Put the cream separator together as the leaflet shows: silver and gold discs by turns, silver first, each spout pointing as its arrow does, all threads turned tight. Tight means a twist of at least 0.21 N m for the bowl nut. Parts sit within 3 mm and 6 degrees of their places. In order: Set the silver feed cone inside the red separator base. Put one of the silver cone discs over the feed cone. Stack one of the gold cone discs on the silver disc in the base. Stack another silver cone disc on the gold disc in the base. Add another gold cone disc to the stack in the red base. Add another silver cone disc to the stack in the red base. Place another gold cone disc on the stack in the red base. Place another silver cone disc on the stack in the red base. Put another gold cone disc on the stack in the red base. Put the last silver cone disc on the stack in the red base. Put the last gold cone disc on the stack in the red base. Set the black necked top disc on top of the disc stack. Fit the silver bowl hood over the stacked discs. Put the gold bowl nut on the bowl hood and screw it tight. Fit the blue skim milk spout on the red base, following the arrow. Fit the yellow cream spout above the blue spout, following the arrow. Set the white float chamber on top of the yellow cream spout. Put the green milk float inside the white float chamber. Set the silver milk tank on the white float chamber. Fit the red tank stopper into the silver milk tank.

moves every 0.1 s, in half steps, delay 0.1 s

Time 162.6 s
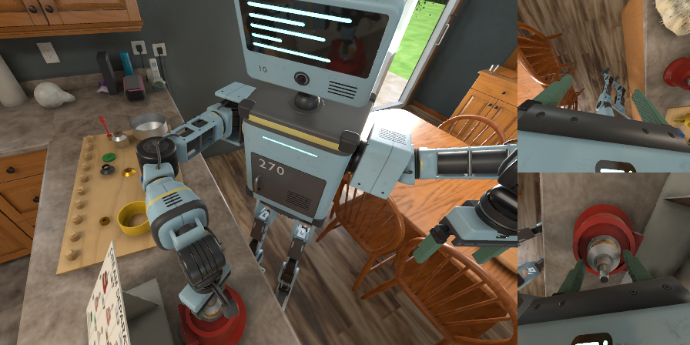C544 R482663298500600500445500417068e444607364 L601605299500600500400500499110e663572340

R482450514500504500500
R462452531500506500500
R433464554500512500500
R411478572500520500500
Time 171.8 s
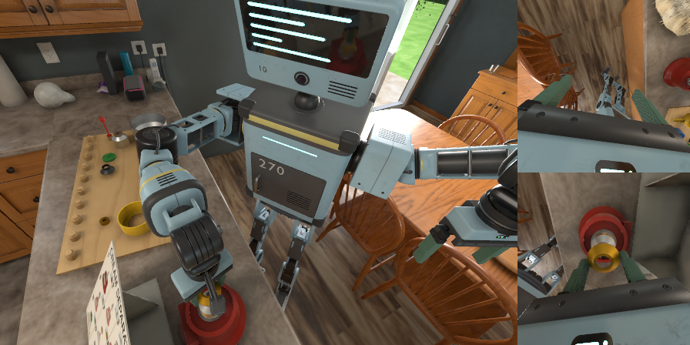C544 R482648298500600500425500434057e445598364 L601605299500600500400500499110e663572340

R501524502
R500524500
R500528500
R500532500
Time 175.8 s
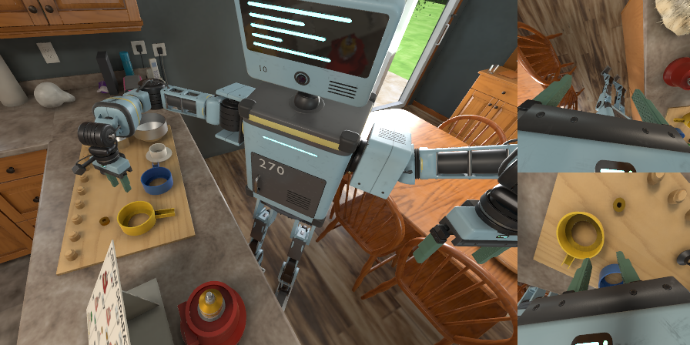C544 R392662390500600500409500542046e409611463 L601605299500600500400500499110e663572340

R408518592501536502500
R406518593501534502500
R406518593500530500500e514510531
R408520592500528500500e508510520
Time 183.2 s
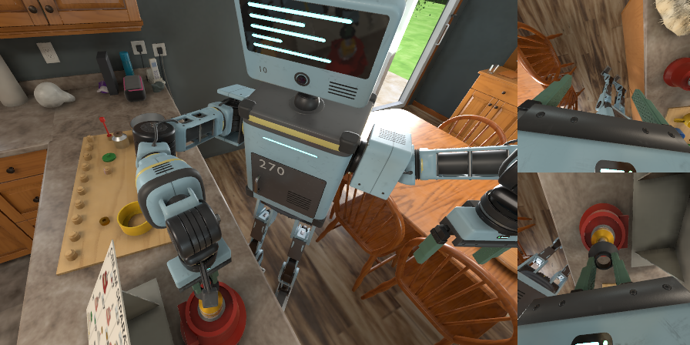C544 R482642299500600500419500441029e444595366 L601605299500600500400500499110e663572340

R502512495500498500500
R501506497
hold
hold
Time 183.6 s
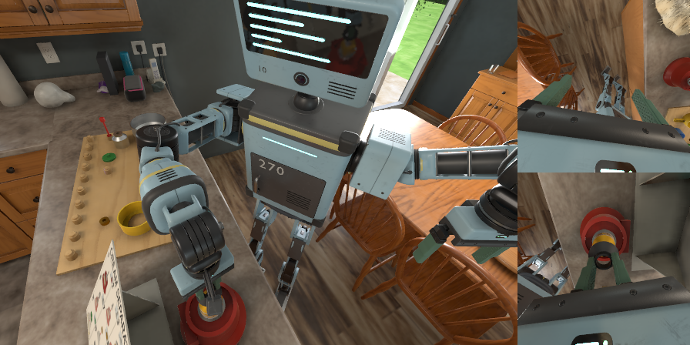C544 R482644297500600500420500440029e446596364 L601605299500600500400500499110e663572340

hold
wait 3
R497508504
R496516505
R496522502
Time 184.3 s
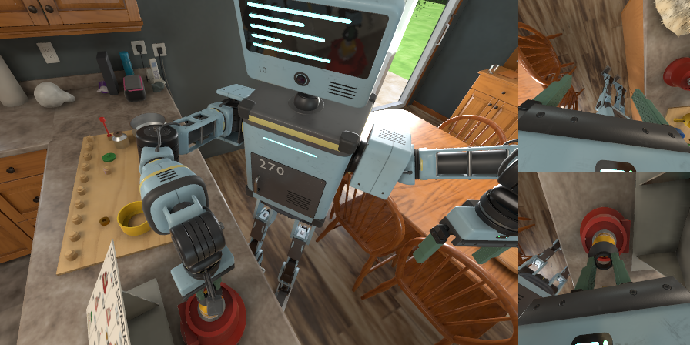C544 R482645297500600500420500440029e446597364 L601605299500600500400500499110e663572340

R498524501
R500528500
R500530500
R500532500
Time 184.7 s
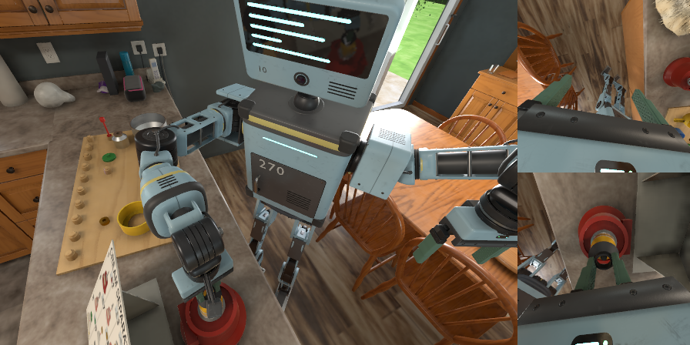C544 R482650298500600500420500440029e445599364 L601605299500600500400500499110e663572340

R500534500
R500530500
R500520500
R500510500
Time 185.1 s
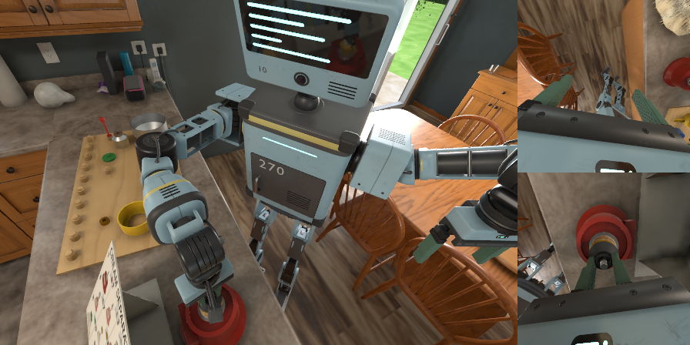C544 R482657298500600500420500440029e444603364 L601605299500600500400500499110e663572340

hold
hold
hold
R500500500500500500515
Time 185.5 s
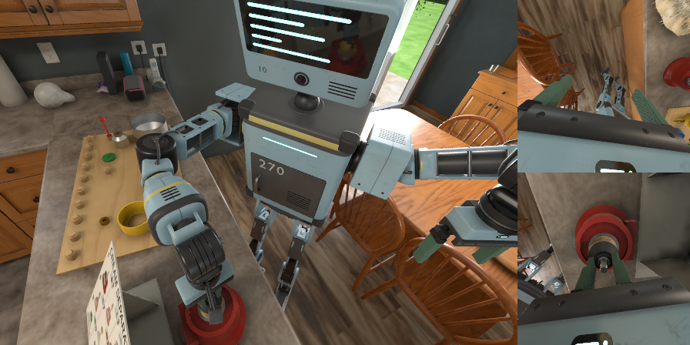C544 R482658298500600500420500440029e444604364 L601605299500600500400500499110e663572340

hold
hold
hold
R500488500
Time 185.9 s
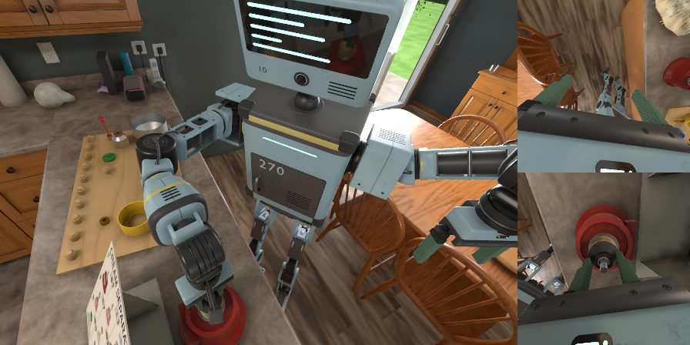C544 R482658298500600500420500440044e444604364 L601605299500600500400500499110e663572340

R500468500
R498446501
R496434505500502500500
R483444515500504500500
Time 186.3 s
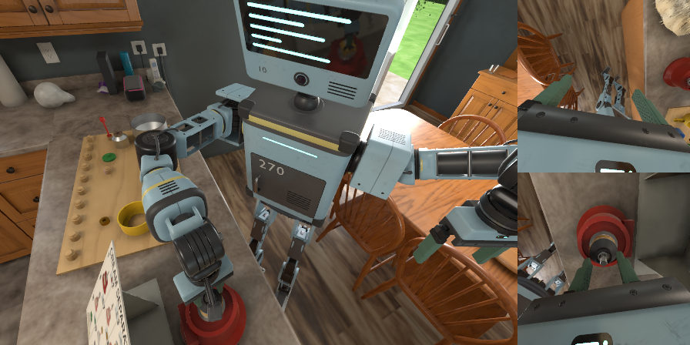C544 R482652298500600500420500440044e444600364 L601605299500600500400500499110e663572340

R464472530500506500500
R440498549500510500500
R416506568500514500500e416498568
R402508581500518500500e409498585
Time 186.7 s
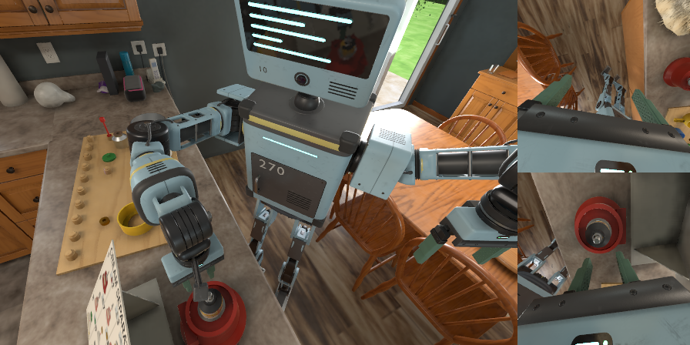C544 R474645304500600500417500445044e436597370 L601605299500600500400500499110e663573339

R399510588502522499500e413504594
R398512590502526499500
R401512591502528499500
R402512593502528499500
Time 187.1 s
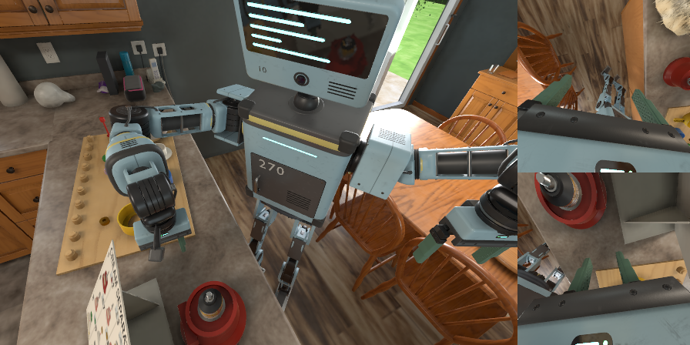C544 R453647323500600499409500459044e418598391 L601605299500600500400500499110e663573339

R404510594500528500500
R405510596500532500538
R406510598503534501500e471512618
R409510598503534501500e482512617
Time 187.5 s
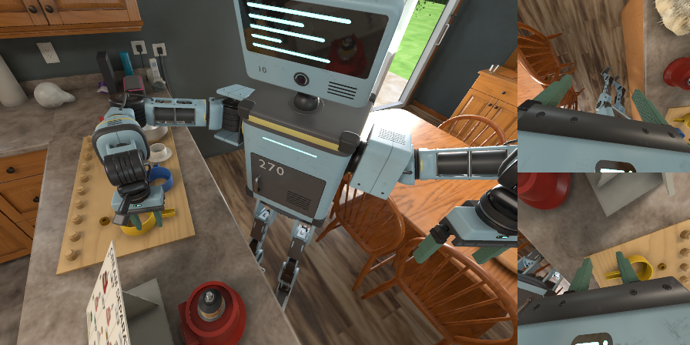C544 R435649342500600499403500477044e407602416 L601605299500600500400500499110e663573340

R412510599500534500500e490516617
R411512602500536500500
R412512604502536499500
R414510605502536499500
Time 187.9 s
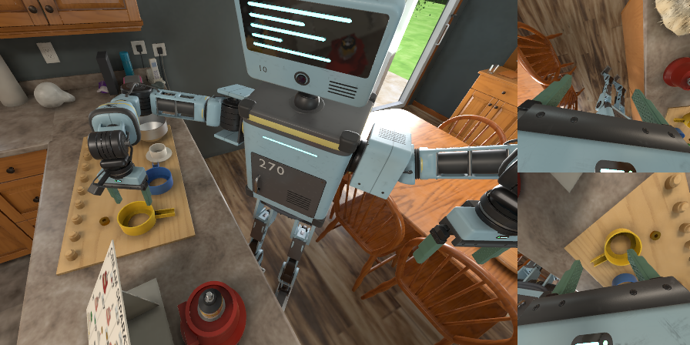C544 R414652367500600499400500507082e405605443 L601605299500600500400500499110e663572340

R417510605500536500500
R420510606501536502500
R421510608501538502500
R422510610500538500500
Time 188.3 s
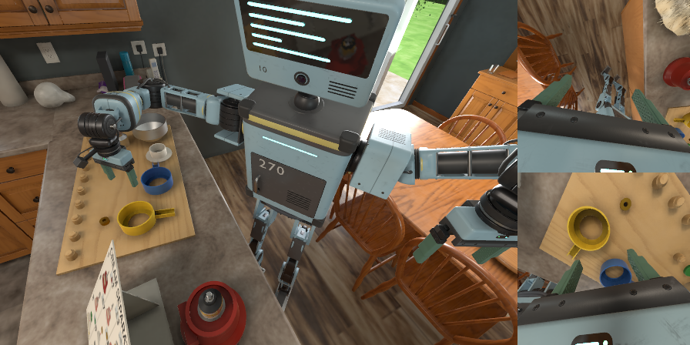C544 R396654391500600500406500534082e410610465 L601605299500600500400500499110e663572340

R422510612500536500500e534520570
R425512613501534502500e535518560
R429512611500534500500e534516552
R429510615502534499500e532514544
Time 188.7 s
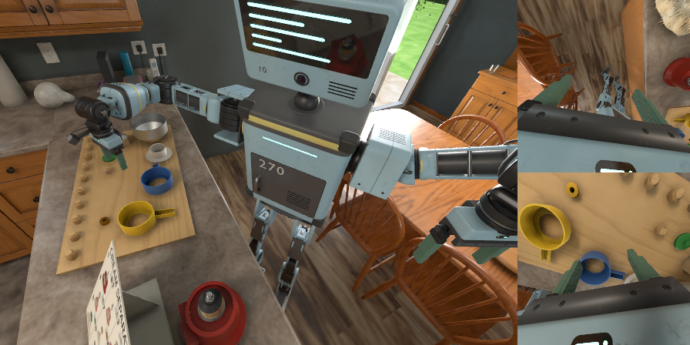C544 R380656415500600499419500558082e418614481 L601605299500600500400500499110e663573339

R430510614500532500500e527514536
R431512616501532502500
R434510617501530502500
R438512620503528501500
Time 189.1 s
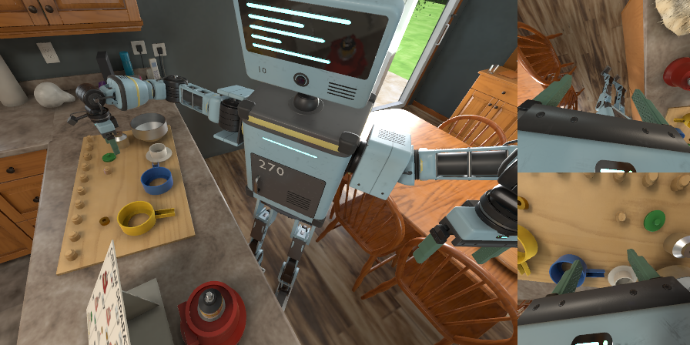C544 R365658441500600499436501577082e424617489 L601605299500600500400500499110e663573339

R439512619501526502500e503504505
R439514619501524502500
R440516620501522502500
R447524612503518501500
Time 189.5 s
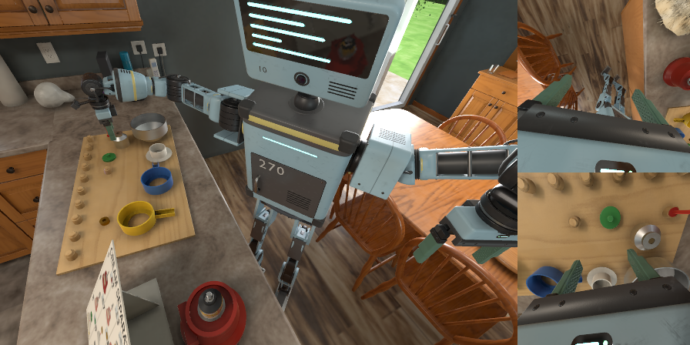C544 R353661467500600499453501588082e425617490 L601605299500600500400500499110e663572340

R453534596501514502500
R466540569501510502500
R482540534
R491532509
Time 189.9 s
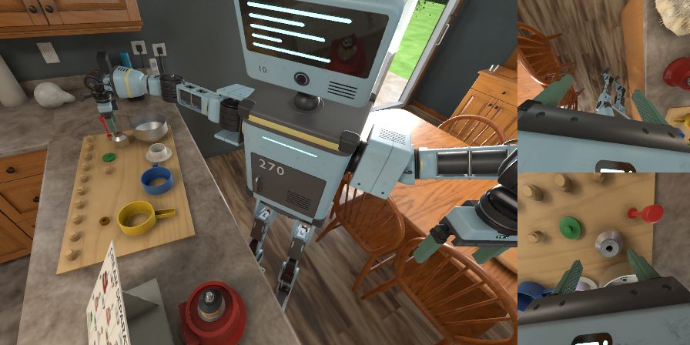C544 R344668489501600499463501593082e420615485 L601605299500600500400500499110e663572340

R496518500
hold
R499502498
hold
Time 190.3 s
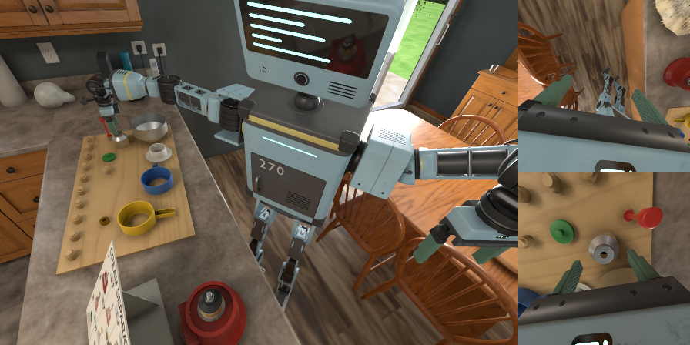C544 R343673490500600500463500593082e419615483 L601605299500600500400500499110e663572340

hold
hold
R500514500
R503530501
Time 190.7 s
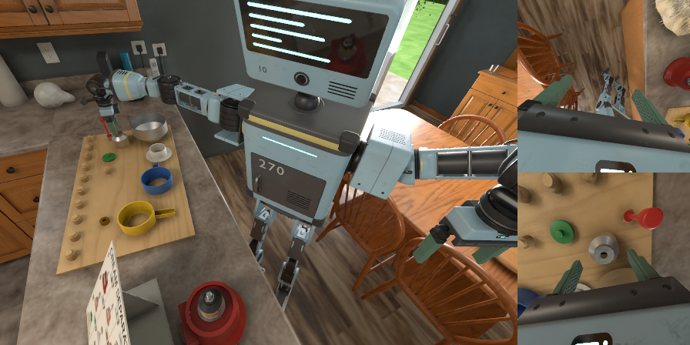C544 R343673490500600500463500593082e419615483 L601605299500600500400500499110e663572340

R503544501e503516501
R501552502
R501548502
R500536500
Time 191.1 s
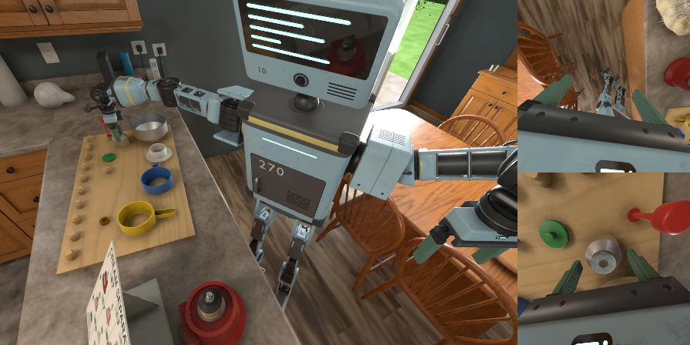C544 R344683490500600500463500593082e419618483 L601605299500600500400500499110e663573339

R500526500
R498518501501500502500
R499510503
hold
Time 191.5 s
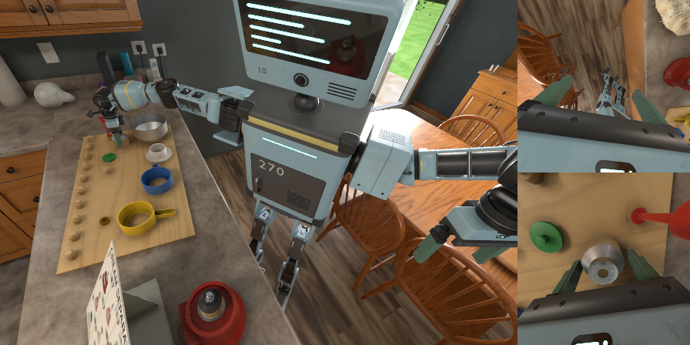C544 R344689490500600500463500593082e419619482 L601605299500600500400500499110e663573339

hold
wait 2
R502500499500500500480
hold
R500500500
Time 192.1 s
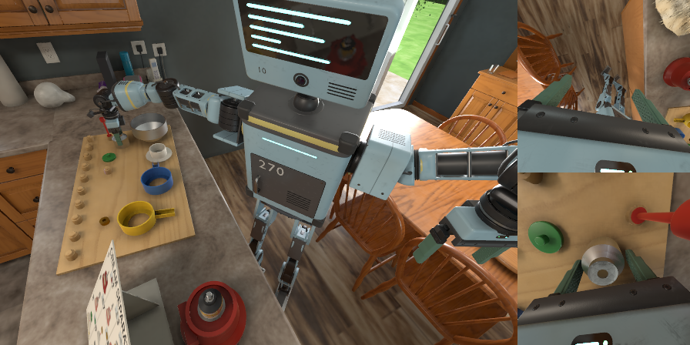C544 R344689491499600500463500593076e419619482 L601605299500600500400500499110e663573339

hold
R499490498
R502472495499500498494
R510456477499496498500
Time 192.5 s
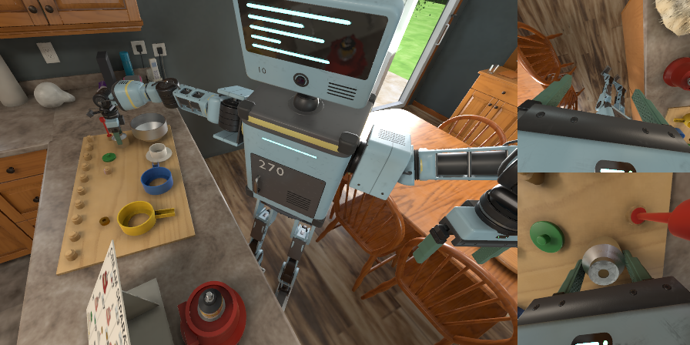C544 R344687490500600500463500593067e419619482 L601605299500600500400500499110e663573339

R523446448500492500500
R535444419500486500500e529500539
R545452396500482500500e524506530
R551464384499478498500e516502519
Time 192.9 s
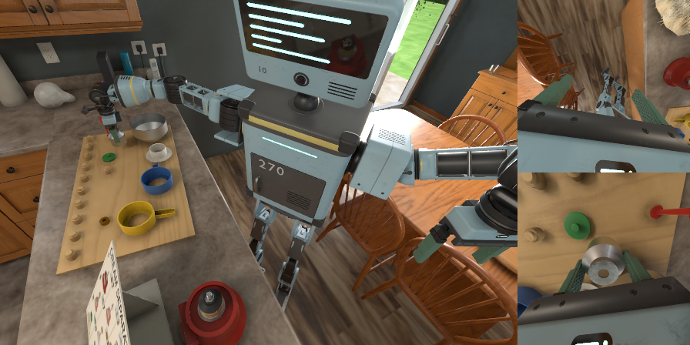C544 R349676477499600500456500590067e424618489 L601605300500600500400500499110e663573339

R556474381499474498500e506498508
R557476379499470498500e499498498
R561478379499468498500e489502488
R564476379499466498500
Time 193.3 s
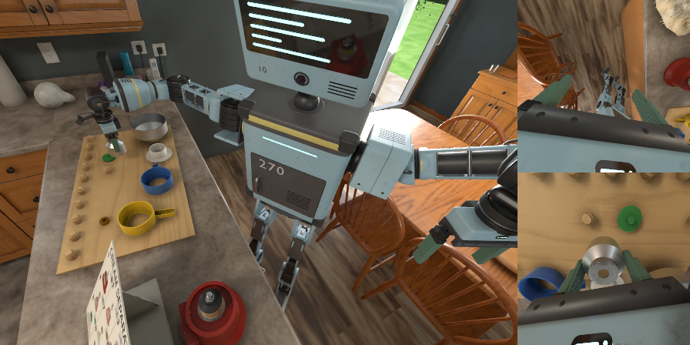C544 R359670455499600501442499581067e426618491 L601605299500600500400500499110e663572339

R565476381499464498500
R566480383499462498500
R568478382499462498500
R570478386499460498500
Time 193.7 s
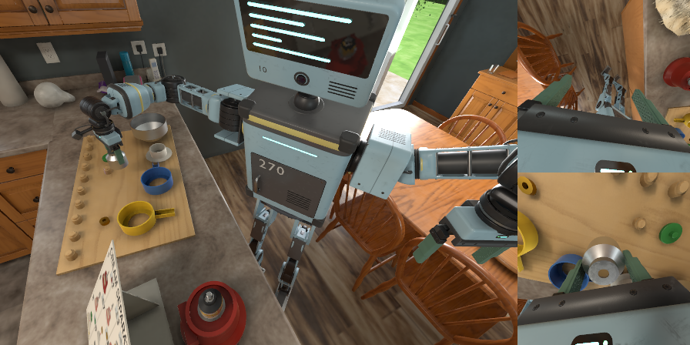C544 R374664426499600500420499560067e422616487 L601605299500600500400500499110e663572340

R570478387499460498500
R571476389499458498500
R574476390499458498500
R577476391500458500500
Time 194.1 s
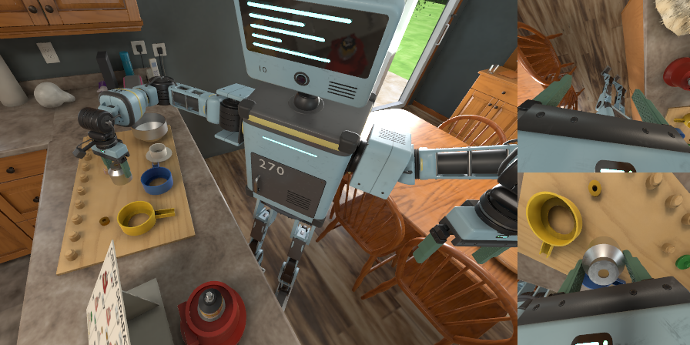C544 R388659401500600500406500533067e414613475 L601605299500600500400500499110e663572340

R578476393500458500500
R579476395500456500500e472474411
R581476395497456499500e478470401
R582474397497458499500e486470397
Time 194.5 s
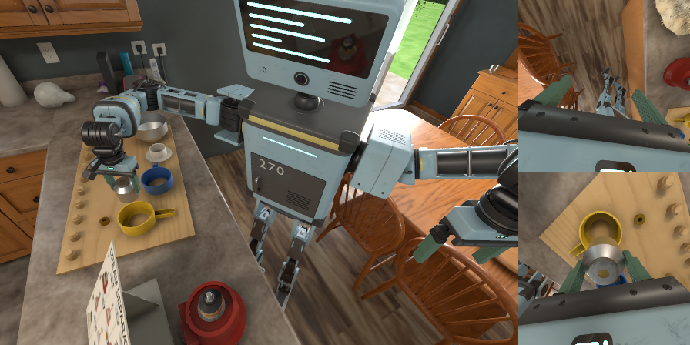C544 R405654378500600500400500500067e407609456 L601605299500600500400500499110e663572340

R584478401499458498500e493470394
R586476400500458500500e501472387
R587478402500460500500e510476383
R589476402500462500500e518476385
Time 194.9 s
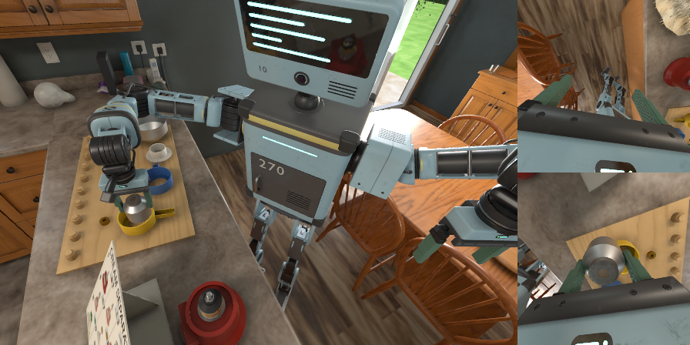C544 R423649355500600500405500469067e405602432 L601605299500600500400500499110e663572340

R591476406497462499500e527476387
R592476408497462499500
R592476408500464500500
R595478409500468500500
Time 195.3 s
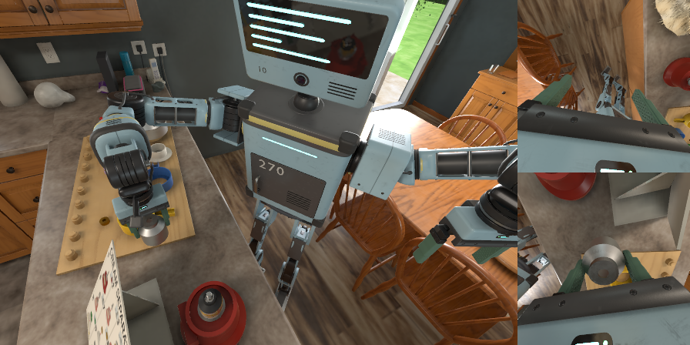C544 R442644334501600500418501443067e410597407 L601605299500600500400500499110e663573339

R596476410498470501500
R598476414498470501500
R598478416499472498500e586482409
R598482419499476498500
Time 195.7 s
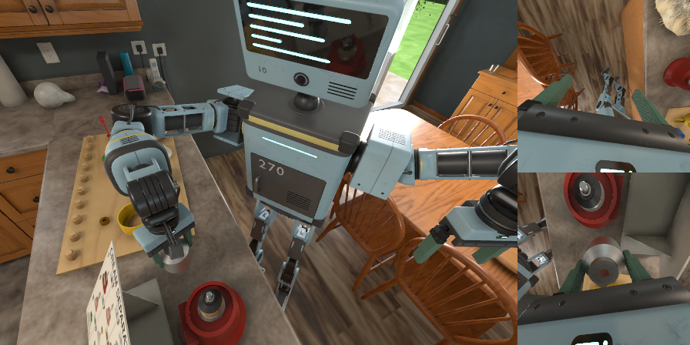C544 R460640316501600500431500428067e424594384 L601605299500600500400500499110e663572340

R591486424498480501500
R573502440498486501500
R545512461498492501500
R519516481
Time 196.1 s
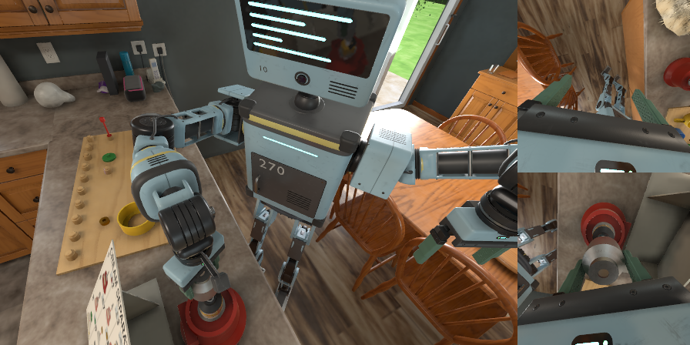C544 R480638299501600500444501417067e443592367 L601605299500600500400500499110e663572340

R506510495499498498500
R502504499
R502502499500500500500
hold
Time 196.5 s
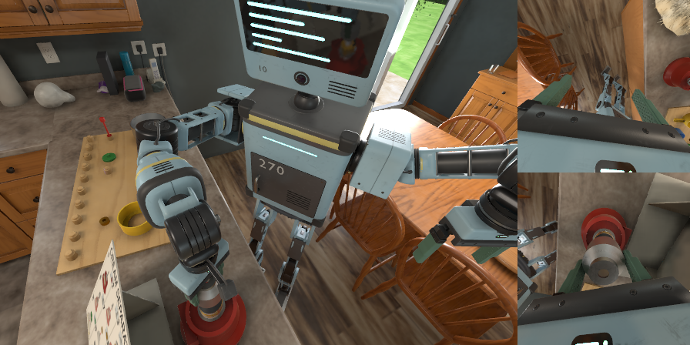C544 R482640297502600500445501417067e446593365 L601605299500600500400500499110e663572340

hold
R498498501
hold
hold
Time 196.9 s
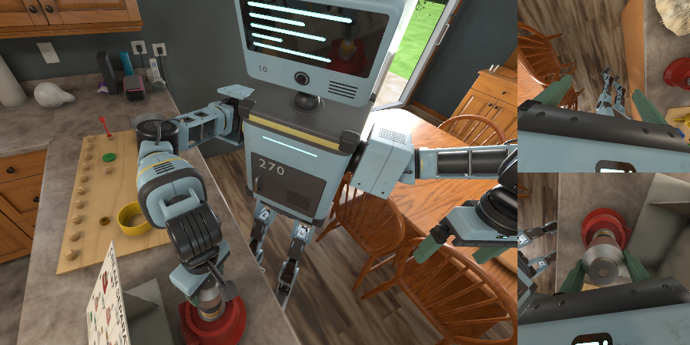C544 R482640297501600500445501417067e446593365 L601605299500600500400500499110e663572340

hold
R498510501
R496520502
R498526501
R498526501
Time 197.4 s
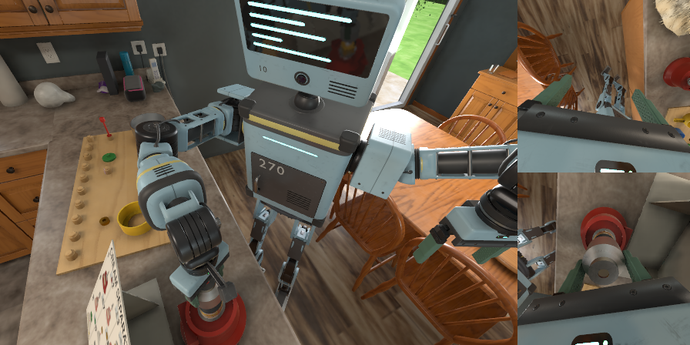C544 R482643298501600500445501417067e446594365 L601605299500600500400500499110e663572340

R500534500
R500540500
R500548500
R498554501
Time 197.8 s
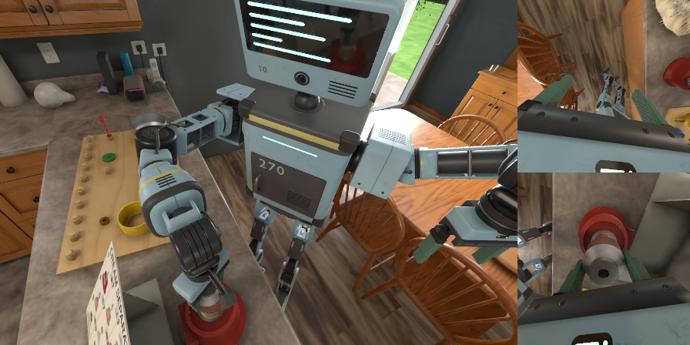C544 R482651298501600500445501417067e445598365 L601605299500600500400500499110e663572340

R500552500
R500544500
R502534499
R500524500
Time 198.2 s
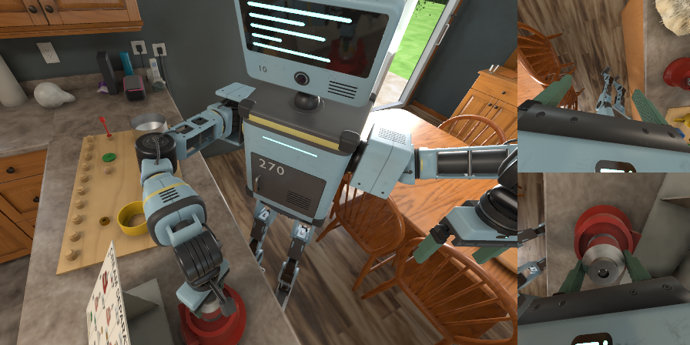C544 R482661298501600500445501417067e444604365 L601605299500600500400500499110e663572340

R500512500
hold
hold
R500500500500500500513
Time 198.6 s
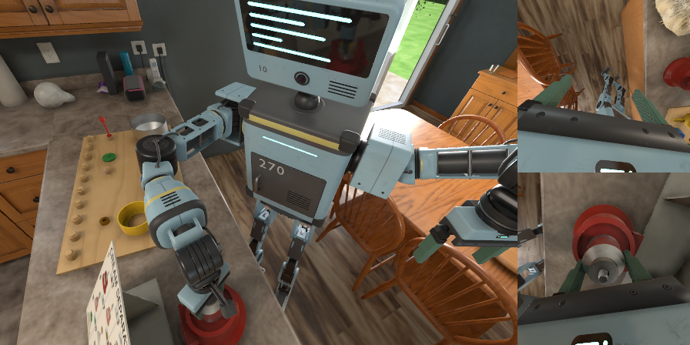C544 R482664298501600500445501417067e443605364 L601605299500600500400500499110e663572340

hold
hold
hold
R500496500
R500478500
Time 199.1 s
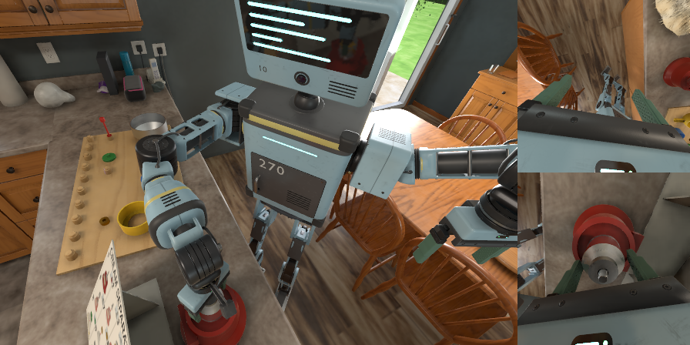C544 R482664298501600500445501417080e443605364 L601605299500600500400500499110e663572340

R500454500
R498432501
R492422506500498500500
R469434523500494500500
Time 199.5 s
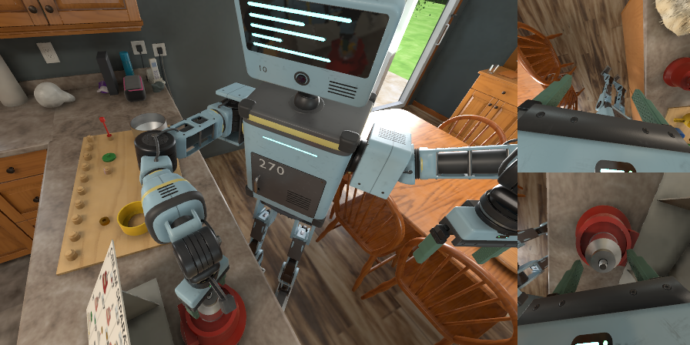C544 R481655298501600500445501417080e444601365 L601605299500600500400500499110e663572340

R440456542500490500500
R411480559500486500500
R394494570500480500500e413496576
R388508575501474502500e416502586
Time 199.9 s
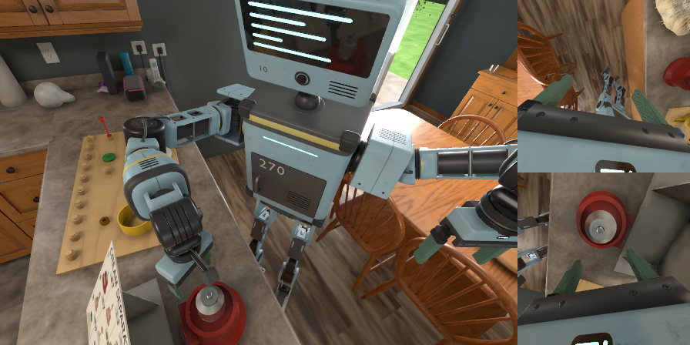C544 R470644306501600499451500413080e433596374 L601605299500600500400500499110e663572340

R391514576501472502464
R391516576501470502500
R388518575503468501500
R388522575500466500500
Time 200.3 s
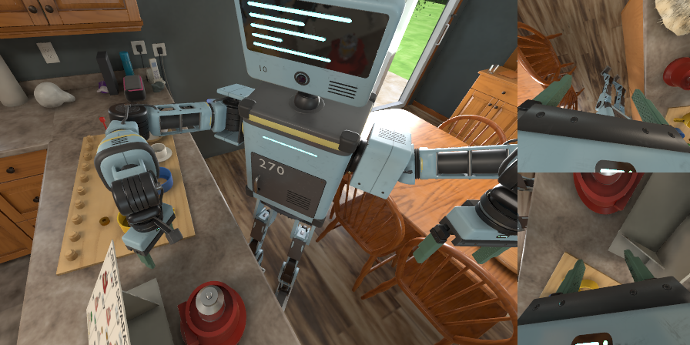C544 R446647323501600499470499405064e416598394 L601605299500600500400500499110e663572340

R390526574500466500500
R392534574501466502500
R395540572501468502500e474518590
R395546572501468502500
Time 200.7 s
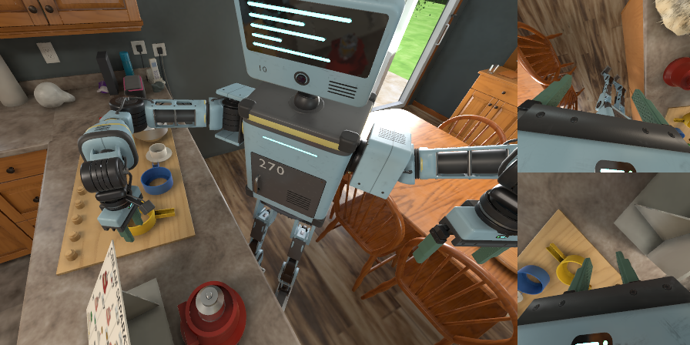C544 R423652340501600500495500400044e407604415 L601605299500600500400500499110e663572340

R397550571501470502500
R396552569499472503500
R396552569500472500500
R398556568500474500500
